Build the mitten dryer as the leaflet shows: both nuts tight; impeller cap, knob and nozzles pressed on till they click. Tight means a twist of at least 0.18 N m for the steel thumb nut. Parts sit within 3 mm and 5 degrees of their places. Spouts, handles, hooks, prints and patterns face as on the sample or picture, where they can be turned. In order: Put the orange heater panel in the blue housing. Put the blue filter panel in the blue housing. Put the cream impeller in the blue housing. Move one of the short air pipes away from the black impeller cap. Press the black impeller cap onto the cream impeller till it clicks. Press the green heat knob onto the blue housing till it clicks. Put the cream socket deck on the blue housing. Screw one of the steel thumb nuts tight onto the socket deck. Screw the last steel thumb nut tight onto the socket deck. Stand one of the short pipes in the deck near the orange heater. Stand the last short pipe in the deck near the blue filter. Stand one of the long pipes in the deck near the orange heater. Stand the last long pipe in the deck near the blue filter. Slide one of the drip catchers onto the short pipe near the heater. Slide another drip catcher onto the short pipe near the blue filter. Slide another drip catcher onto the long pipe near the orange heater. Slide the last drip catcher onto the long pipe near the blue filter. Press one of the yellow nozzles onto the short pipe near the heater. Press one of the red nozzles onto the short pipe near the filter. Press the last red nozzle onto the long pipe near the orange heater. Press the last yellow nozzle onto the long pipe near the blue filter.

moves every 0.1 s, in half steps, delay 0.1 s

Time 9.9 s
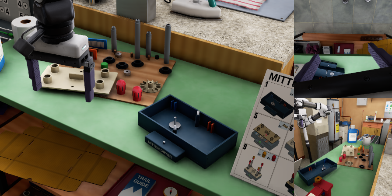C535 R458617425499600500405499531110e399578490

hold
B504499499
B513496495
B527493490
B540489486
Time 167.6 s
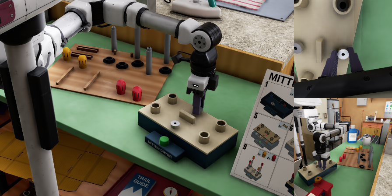C535 R540673491499600499541501591025e462614536

hold
R500500497500502500510
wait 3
R500500500
hold
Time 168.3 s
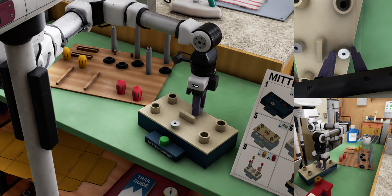C535 R540673490499600499541501591035e463614536

R501500501500494500500
R500500500500470500500
R500500500500444500500
R499500501500430500500
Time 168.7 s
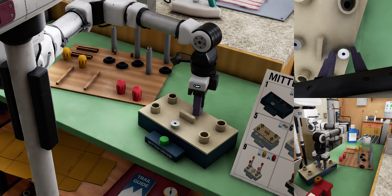C535 R540673490499600499528501596035e463614536

R499500501500432500500e500500500
R500500500500456500500
hold
hold
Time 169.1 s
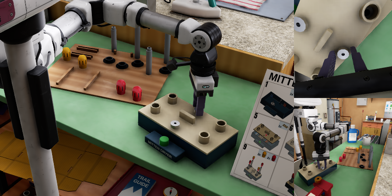C535 R540672491499600499490501599035e462614536

hold
R500500500500500500465
hold
hold
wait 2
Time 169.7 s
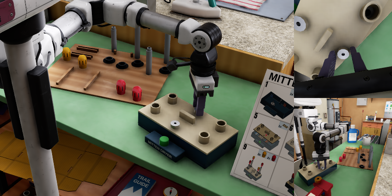C535 R540673491499600499490501599027e462614536

hold
R500500500500522500500
R500500500500558500500
R500500500500566500500
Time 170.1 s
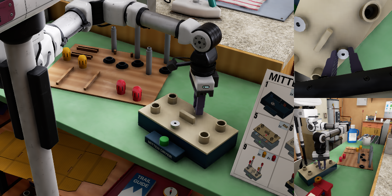C535 R540673491499600499495501600025e462614536

R500500500500540500500
hold
hold
R499500499500502500511
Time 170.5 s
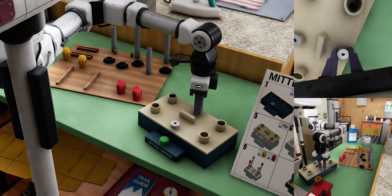C535 R540673491499600499523501597025e462614536

hold
hold
R500500500
R501498501
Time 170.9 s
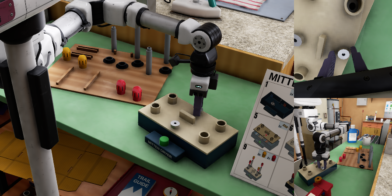C535 R540673490499600499524501597036e462614536

R501486501
R499472504
R489462525500494500500
R478460550500484500500
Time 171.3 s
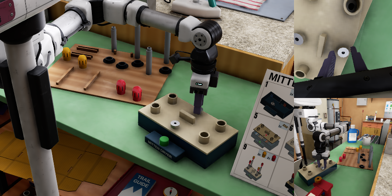C535 R540670491499600499524501597036e462612536

R469466569500474500500
R465474576500468500500e440496519
R462482579500466500500e436498518
R462484582500464500500
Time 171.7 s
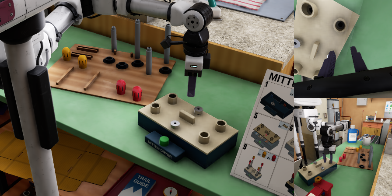C535 R535663503500600499508501600036e452609540

R462486582500464500500
R462486582500464500500
R462488582500464500500
R462488582500464500500
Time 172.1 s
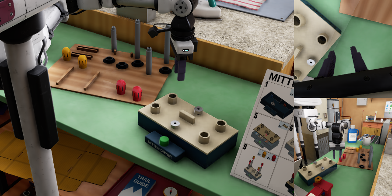C535 R527660520500600499483501598036e439608542

R462488582501464501500
R462488582501464501500
R462488582500462500500
R462488582500464500500
